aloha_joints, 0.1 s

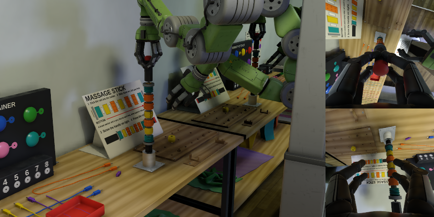R joints -14 -34 20 134 132 102 82, 411 -189 1008, 60 -14 -79, 23 97 0, 62, tips 18 -40 147, 18 39 147, -18 39 147, -18 -39 147. L joints -39 43 43 30 113 156 157, 533 -163 1152, 0 0 -100, -100 -9 0, 1, tips 19 11 145, 18 -6 145, -18 -6 146, -18 6 146. Torso joints 813. Base. Camera -235 1155 1414, 45 -85 -28, -88 -47 0
[-0.673, 0.757, 0.753, 0.516, 1.972, 2.724, 2.734, 0.01, 0.019, 0.011, 0.145, 0.018, -0.006, 0.145, -0.018, -0.006, 0.146, -0.018, 0.006, 0.146, -0.248, -0.592, 0.341, 2.334, 2.299, 1.778, 1.431, 0.49, 0.018, -0.040, 0.147, 0.018, 0.039, 0.147, -0.018, 0.039, 0.147, -0.018, -0.039, 0.147, 0.813, 0.000, 0.000, 0.000]

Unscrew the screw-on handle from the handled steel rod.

[-0.675, 0.753, 0.762, 0.509, 1.972, 2.724, 2.711, 0.00, 0.019, 0.006, 0.143, 0.019, 0.003, 0.142, -0.018, 0.004, 0.141, -0.018, -0.004, 0.141, -0.248, -0.593, 0.341, 2.335, 2.299, 1.778, 1.431, 0.50, 0.018, -0.039, 0.147, 0.018, 0.039, 0.147, -0.018, 0.039, 0.147, -0.018, -0.039, 0.147, 0.813, 0.000, 0.000, 0.000]
